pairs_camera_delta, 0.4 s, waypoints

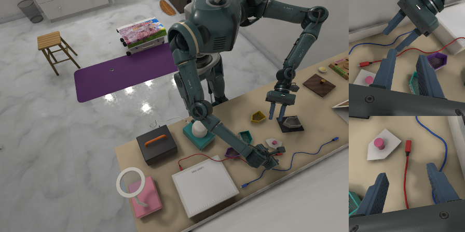R 473 194 868, 69 10 72, 44 73 -52, 56. L 475 10 832, -22 98 2, -96 -22 19, 30. Base. Camera 962, -6 -51 -86

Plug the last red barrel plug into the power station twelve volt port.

R: position x=+65 y=-6 z=+36 rotation rx=+3.1 ry=+16.7 rz=+13.6 | L: position x=+0 y=+0 z=+0
